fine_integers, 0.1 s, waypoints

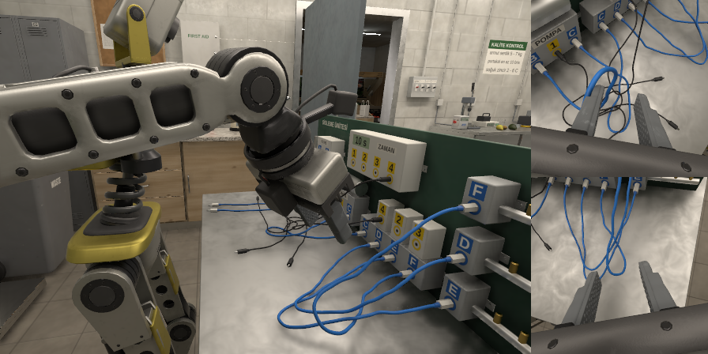R 341 -395 285, 54 25 -81, 42 -91 0, 45. L 431 136 246, 39 -57 -72, -83 -56 0, 37. Base. Camera 197 -696 445, 20 94 -29, 98 -21 1
34140,-39463,28521,-27964,-6151,-9152,4543,43062,13582,24623,23243,-12236,9353,3653,0,0,0

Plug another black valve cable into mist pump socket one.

34119,-39505,28507,-27970,-6147,-9150,4543,40246,16067,24622,20885,-14939,8386,3656,-16,-1,-1
